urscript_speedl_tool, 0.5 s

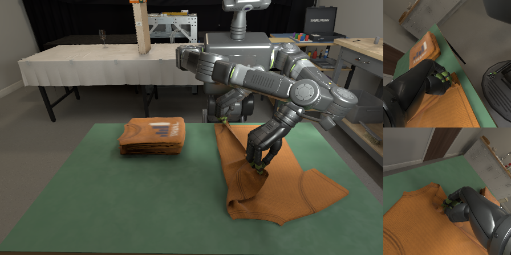R 190 427 499, 0 100 0, -96 0 -30, 0, tips 17 51 120, 26 59 127, 5 55 126, -12 50 122, -28 51 109. L 130 462 848, 0 100 0, 100 0 -3, 0, tips 19 -47 122, 23 -59 126, 4 -51 123, -12 -51 122, -27 -52 109. Base. Camera 510, -1 51 86, 100 2 0

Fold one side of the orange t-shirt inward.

speedl(in_tool([0.009, -0.029, 0.068, 0.00, 0.01, -0.20]), a=5) # right
rq_move(255) # right
set_thumb([0.000, 0.000, 0.000]) # right
set_index([0.000, 0.000, 0.000]) # right
set_middle([0.000, 0.000, 0.000]) # right
set_ring([0.000, 0.000, 0.000]) # right
set_little([0.000, 0.000, 0.000]) # right
speedl(in_tool([-0.002, 0.013, 0.024, 0.00, 0.00, 0.00]), a=5) # left
rq_move(255) # left
set_thumb([0.000, 0.000, 0.000]) # left
set_index([0.000, 0.000, 0.000]) # left
set_middle([0.000, 0.000, 0.000]) # left
set_ring([0.000, 0.000, 0.000]) # left
set_little([0.000, 0.000, 0.000]) # left
set_base([0.000, 0.000, 0.000])
